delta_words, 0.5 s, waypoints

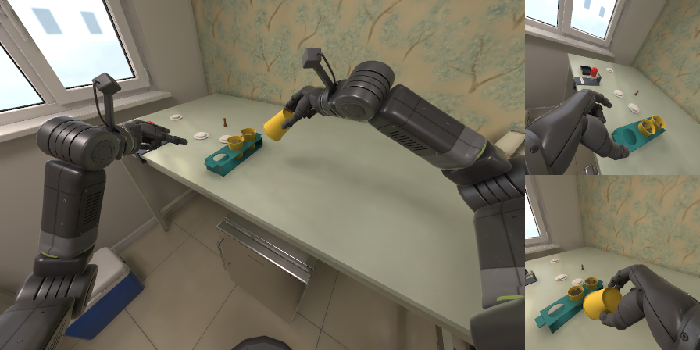R 71 186 486, -57 74 35, 21 -28 94, 45, tips 15 14 125, 23 74 125, 6 74 125, -10 41 61, -21 40 56. L -250 226 451, 58 50 64, 74 0 -67, 57, tips 15 2 124, 15 -96 125, 6 -44 74, -10 -40 66, -22 -39 60. Base. Head -8 38. Camera 1432, 0 63 77, 100 0 0

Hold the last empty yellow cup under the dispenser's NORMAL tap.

R near 1 close 15t500503500i500499500m500498500r500500500l501500500 L up 1 near 1t500501500i500500500m500500500r500499500l501500500 B386386482 E501500
